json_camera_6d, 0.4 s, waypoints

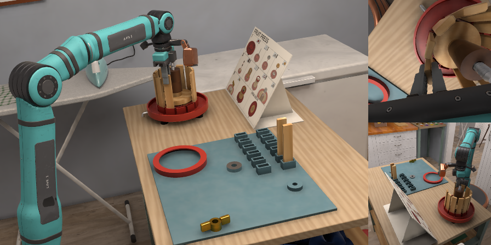R -66 -162 1847, 10 90 43, 31 -44 84, 10. Base. Camera 820, -11 -90 -43
{"arm": {"position": [-0.066, -0.162, 1.847], "rotation": [-0.945, -0.048, 0.324, 0.312, -0.439, 0.843], "gripper": 0.010}, "base": [0.000, 0.000, 0.000]}

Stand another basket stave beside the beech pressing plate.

{"arm": {"position": [-0.064, -0.148, 1.853], "rotation": [-0.945, -0.047, 0.325, 0.312, -0.440, 0.842], "gripper": 0.000}, "base": [0.000, 0.000, 0.000]}
